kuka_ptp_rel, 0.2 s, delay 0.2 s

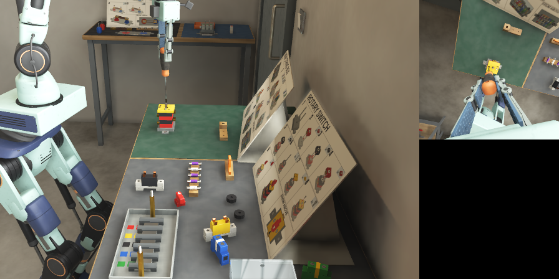R joints -36 10 -2 99 0 73 -14, 383 241 273, -3 -2 -100, 74 -67 -1, 31. Torso joints 367. Base. Camera 956 -1118 681, -25 86 -45, 96 30 2

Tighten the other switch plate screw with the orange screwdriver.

PTP_REL {A1 2.04, A2 -0.24, A3 2.76, A4 0.35, A5 -1.21, A6 -0.59, A7 -23.67}
GRIP(22.0)
